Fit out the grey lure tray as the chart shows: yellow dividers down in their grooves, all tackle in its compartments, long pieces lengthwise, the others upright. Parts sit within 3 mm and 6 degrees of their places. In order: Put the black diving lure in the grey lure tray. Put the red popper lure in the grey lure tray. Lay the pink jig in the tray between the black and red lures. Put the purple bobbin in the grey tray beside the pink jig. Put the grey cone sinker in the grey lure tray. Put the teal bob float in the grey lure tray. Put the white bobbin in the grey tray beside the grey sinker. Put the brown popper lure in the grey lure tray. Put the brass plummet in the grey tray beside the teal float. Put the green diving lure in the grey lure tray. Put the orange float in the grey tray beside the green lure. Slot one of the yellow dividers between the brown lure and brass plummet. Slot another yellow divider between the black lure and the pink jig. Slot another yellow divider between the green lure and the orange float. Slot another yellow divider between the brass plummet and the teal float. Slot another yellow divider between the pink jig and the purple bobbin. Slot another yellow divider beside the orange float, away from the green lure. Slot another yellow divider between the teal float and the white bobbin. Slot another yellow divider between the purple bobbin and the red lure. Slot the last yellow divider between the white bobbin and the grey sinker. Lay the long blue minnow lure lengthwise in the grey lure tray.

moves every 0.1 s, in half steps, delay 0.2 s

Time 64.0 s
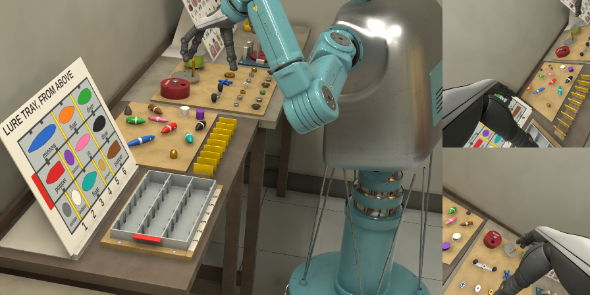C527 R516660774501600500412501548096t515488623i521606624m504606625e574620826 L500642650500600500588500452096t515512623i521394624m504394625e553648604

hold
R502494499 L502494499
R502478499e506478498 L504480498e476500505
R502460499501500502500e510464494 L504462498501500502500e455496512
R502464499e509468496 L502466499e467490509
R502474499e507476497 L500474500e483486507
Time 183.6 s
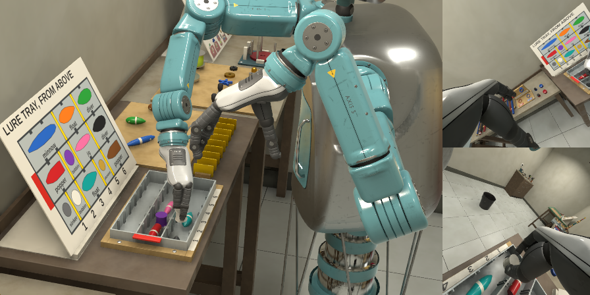C527 R488705586501600497513497401008t516531624i516563625m507544563e494623672 L513624504500600500600500500096t515512623i521394624m504394625e571637488

hold
hold
hold
R500514500e498516501
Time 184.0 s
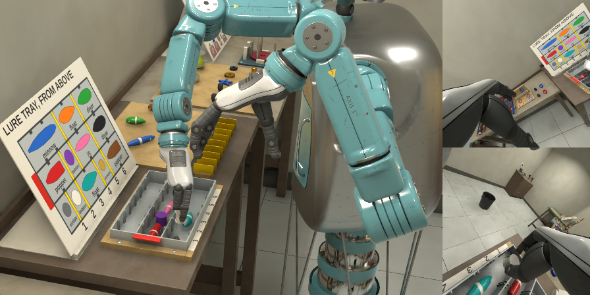C527 R488705586501600497513497401008t516531624i516563625m507544563e494623672 L513624504500600500600500500096t515512623i521394624m504394625e571637488

R500526500e499532503
R500538500e499544503
R499540498e501546502
R500536500e503540501
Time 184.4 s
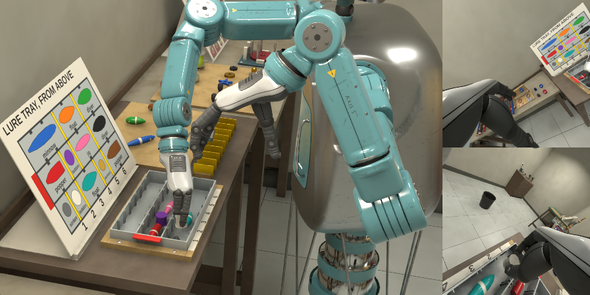C527 R488708586501600497513497401008t516531624i516563625m507544563e494627673 L513624504500600500600500500096t515512623i521394624m504394625e571637488

R498522501t502510497i500491497e503526503
R500512500e501514502
Re500506500
R500500500501500502500
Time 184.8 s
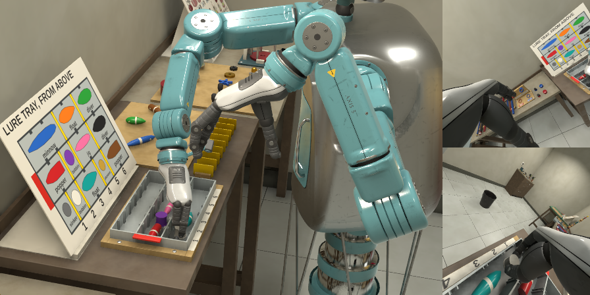C527 R488715586501600497513497401008t516531624i515563625m507544563e494635673 L513624504500600500600500500096t515512623i521394624m504394625e571637488

hold
hold
Rt501507498i501493498
Rt500502499i500498499
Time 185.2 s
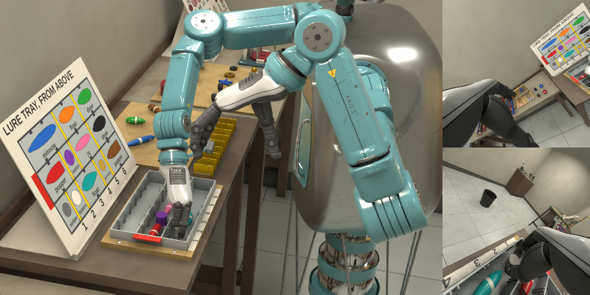C527 R488715586500600497513497401008t517531624i515564625m507544563e494635673 L513624504500600500600500500096t515512623i521394624m504394625e571637488

Rt500499500i500501500
Rt500499500i500501500
Rt500498500i500502500
Rt500498500i500502500
hold
Rt500498500m500499504
Rt499498500i500501500m500499507
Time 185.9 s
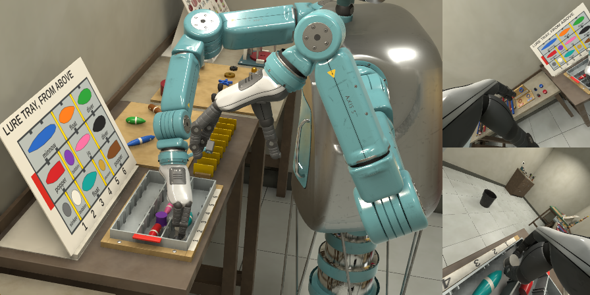C527 R488715586500600497513497401012t516528624i515566625m507544563e494635673 L513624504500600500600500500096t515512623i521394624m504394625e571637488

Rm500499507
Rm500500504
Rt499499500m499501503
Rm500500502
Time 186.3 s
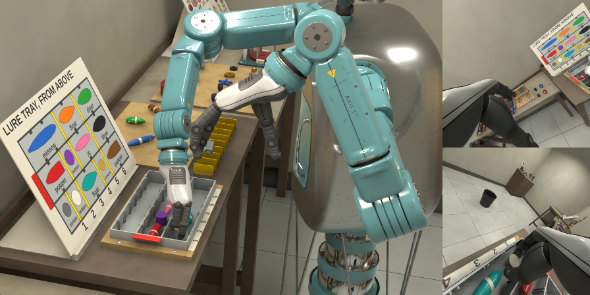C527 R488715586500600497513497401014t516527624i515568625m507543568e494635673 L513624504500600500600500500096t515512623i521394624m504394625e571637488

R500498500m500500502
R500486500m500500502e499502509
R499470503t500496500i500504500m500500502e498498520
R496454521t500490500i500509500
R492446544499502498500t500486500i500514500
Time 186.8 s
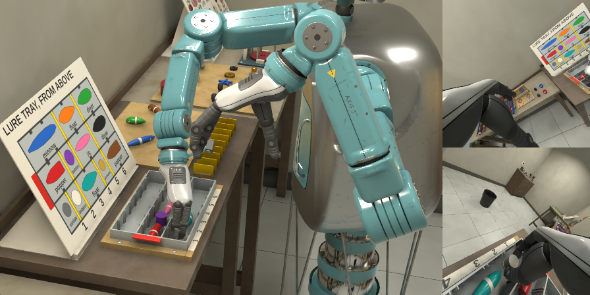C527 R488715586500600497513497401015t515526624i515568625m507543572e494635674 L513624504500600500600500500096t515512623i521394624m504394625e571637488

R487458574497504499500t500483500i500516500
R485480599496508500500i500512500
R481494612495510498500
R482500613495512498500
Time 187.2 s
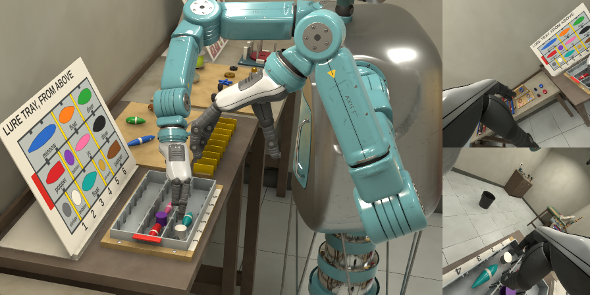C527 R487704594500600496512496401036t515512624i515582625m507543574e493629685 L513624503500600500600500500096t515512623i521394624m504394625e571637488

R484502613493512499500
R484502613494512500500
R481502612496510500500
R481500612495510498500
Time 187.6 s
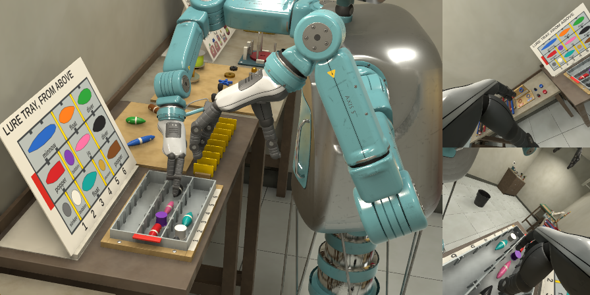C527 R483704618500600491503491400046t515505624i515589625m507543574e498628709 L513624504500600500600500500096t515512623i521394624m504394625e571637488

R481500612493512499500
R482502613494512500500
R481502612496512500500
R481502612496512500500
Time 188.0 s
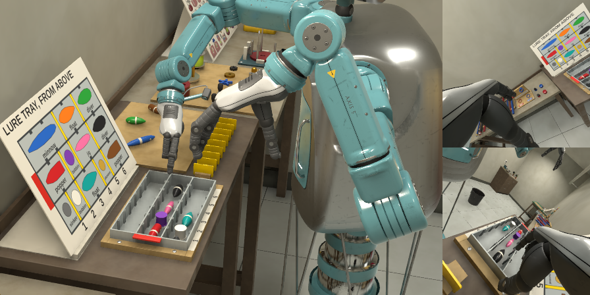C527 R479704642499599486495486401046t515505624i515589625m507543574e510632730 L513624504500600500600500500096t515512623i521394624m504394625e571637488

R481502612494512500500
R484502613494512500500
R484502613494512500500
R481502612496512500500
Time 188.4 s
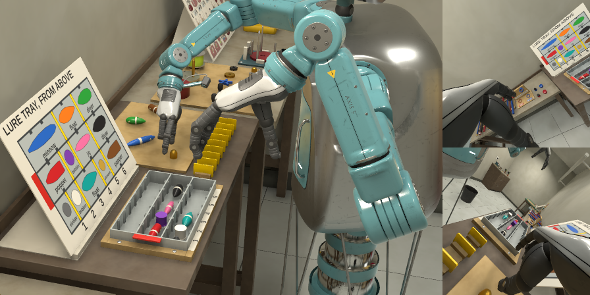C527 R475704666497598482486482403046t515505624i515589625m507543574e525636744 L513624504500600500600500500096t515512623i521394624m504394625e571637488

R481502612496512500500
R481500612494512500500
R483500611494512502500
R483502611494512502500
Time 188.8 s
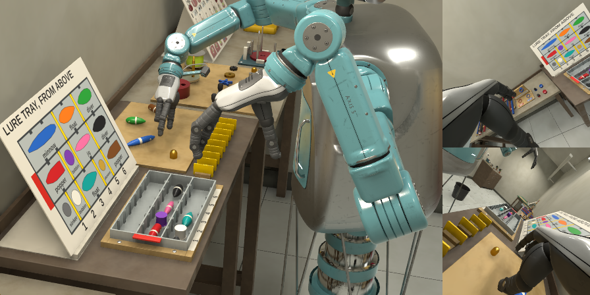C527 R471704690495597478478477405046t515505624i515589625m507543574e536637751 L513624504500600500600500500096t515512623i521394624m504394625e571637488

R483502611494512502500
R482502609496510500500
R485502595498508501500
R487502574498504501500
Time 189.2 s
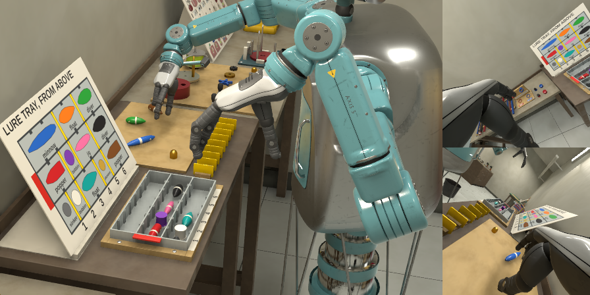C527 R468704713491596474470472409046t515505624i515589625m507543574e541638753 L513624504500600500600500500096t515512623i521394624m504394625e571637488

R492500549
R494500528
R497500514
hold
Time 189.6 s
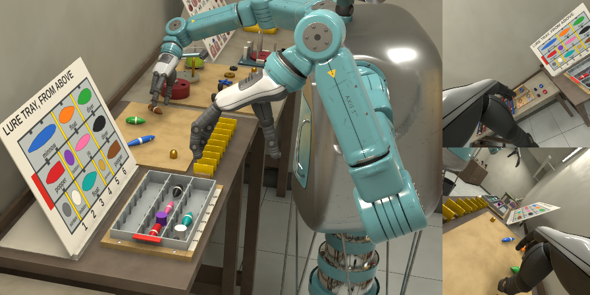C527 R465704730490595472467470411046t515505624i515589625m507543574e538640751 L513624504500600500600500500096t515512623i521394624m504394625e571637488

hold
hold
hold
R500514500
R501528502
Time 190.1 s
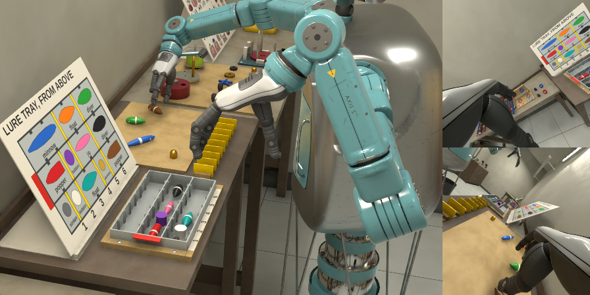C527 R465704731490596472467470410046t515505624i515589625m507543574e537640750 L513624504500600500600500500096t515512623i521394624m504394625e571637488

R500536500
R497536499e485510489
R491526493
R484514487
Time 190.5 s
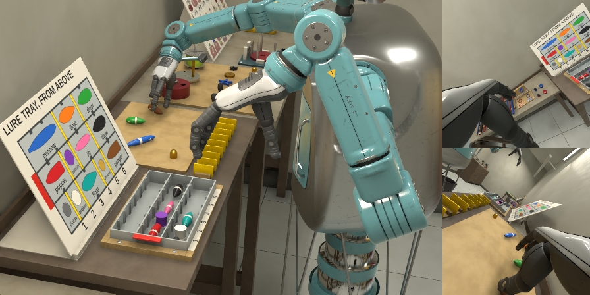C527 R465709732490596472467470410046t515505624i515589625m507543574e536642749 L513624504500600500600500500096t515512623i521394624m504394625e571637488

R479506485
R475502486
R470500491
R469500493
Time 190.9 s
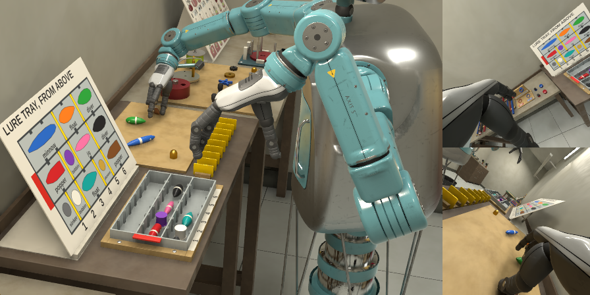C527 R462713729490596472467470410046t515505624i515589625m507543574e532644747 L513624504500600500600500500096t515512623i521394624m504394625e571637488

R471500497
R476498499
R487488501502502499500
R497476503507502497500
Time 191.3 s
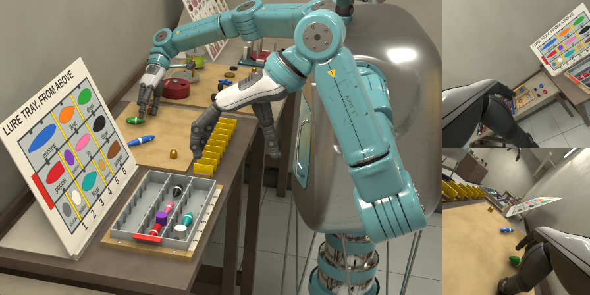C527 R456713728490596472467471410046t515505624i515589625m507543574e525646742 L513624504500600500600500500096t515512623i521394624m504394625e571637488

R504472520517500495500
R506476536523500493500
R507486549526500489500
R507496553526500489500
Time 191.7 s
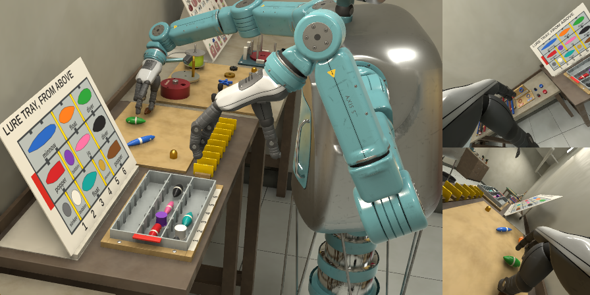C527 R454709730492597478466477409046t515505624i515589625m507543574e525643743 L513624504500600500600500500096t515512623i521394624m504394625e571637488

R505500543520500492500
R504500531513500495500
R502500516
R500500506
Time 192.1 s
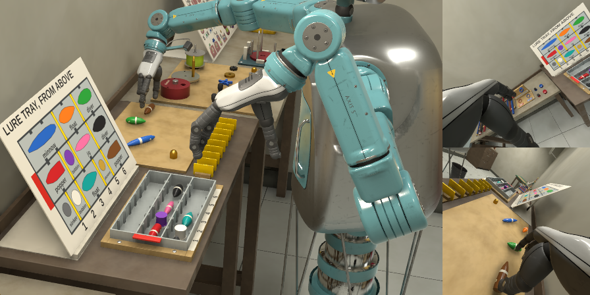C527 R456707740498600494465494407046t515505624i515589625m507543574e524639743 L513624504500600500600500500096t515512623i521394624m504394625e571637488

hold
hold
hold
R499504498502498506500
R500508500504496509500
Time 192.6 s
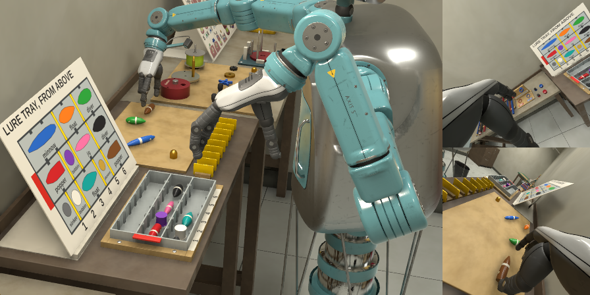C527 R456707743500600498465498406046t515505624i515589625m507543574e523639742 L513624504500600500600500500096t515512623i521394624m504394625e571637488

R501514502506492515500
R501518502508490520500
R502524499506492521500
R502524499505494517500t500502500i500498500
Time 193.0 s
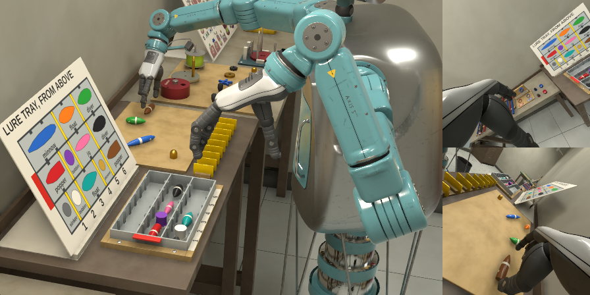C527 R456709743493600500468498405046t515505624i515589625m507543574e526638744 L513624504500600500600500500096t515512623i521394624m504394625e571637488

R500526500502496510500
R500524500
R500516500
hold
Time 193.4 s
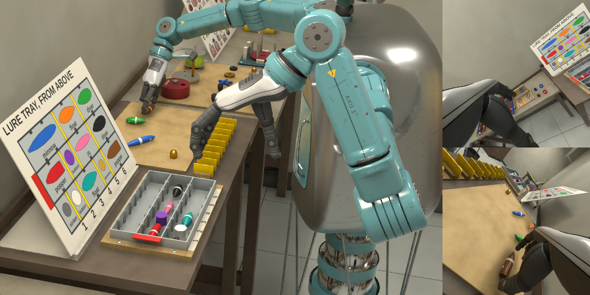C527 R456714743481598504473498404044t515506624i515587625m507543574e530640747 L513624504500600500600500500096t515512623i521394624m504394625e571637488

hold
Rt500503500i500496500
Rt500506500i500494500
Ri500494500
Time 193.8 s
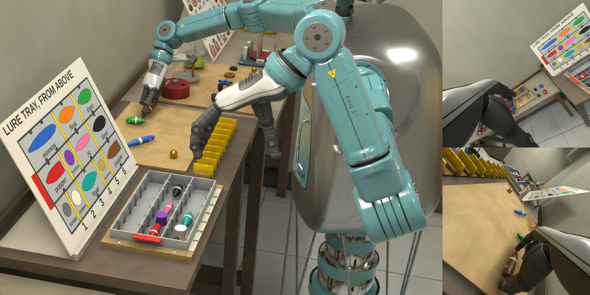C527 R456716743481598504473498404043t515506624i515587625m507543574e530641746 L513624504500600500600500500096t515512623i521394624m504394625e571637488

Rt500505500i500495500
Rt500504500i500495500
Rt500503500i500497500
Rt501507500i501494500m500500497
hold
Rt501509500i501493500m500500497
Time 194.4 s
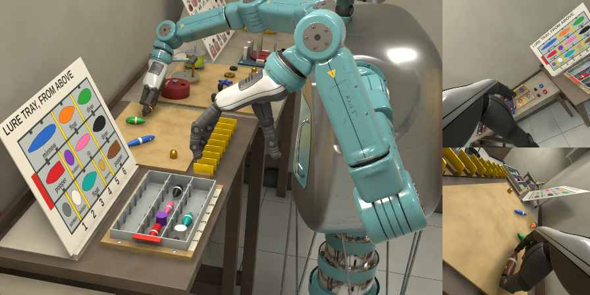C527 R456716743481598504473498404036t515510624i515580625m507543574e530641746 L513624504500600500600500500096t515512623i521394624m504394625e571637488

Rm500500497
Ri500493499m500500497
Rm500500497
Rm500500497
